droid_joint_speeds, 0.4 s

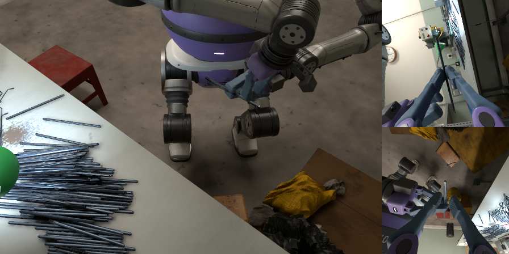R joints 94 4 -96 69 -77 101 35, 487 -16 152, -22 -18 -96, 51 -86 4, 17. L joints 31 33 -65 111 -139 4 -89, 441 -51 113, 42 -91 0, 0 0 -100, 3. Torso joints 132. Camera 1015 -196 669, -64 5 -76, 9 100 0

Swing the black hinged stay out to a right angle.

[0.04, 0.25, 0.01, 0.31, 0.06, -0.12, 0.76, 0.83, 0.00, 0.00, 0.00, 0.00, 0.00, 0.00, 0.00, 1.00, 0.001]
